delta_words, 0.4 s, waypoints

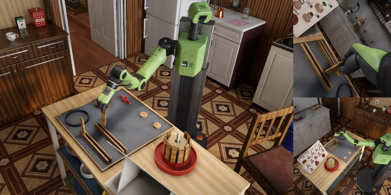R -200 897 1088, -23 97 6, -44 -5 -90, 0, tips 15 36 124, 16 56 125, 7 45 63, -10 43 56. Base. Camera 1093, 2 59 80, 100 -3 0

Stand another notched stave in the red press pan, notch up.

R right 1 near 1 tipaway 0t502511496i502488496m500500500r500499501 B491500522
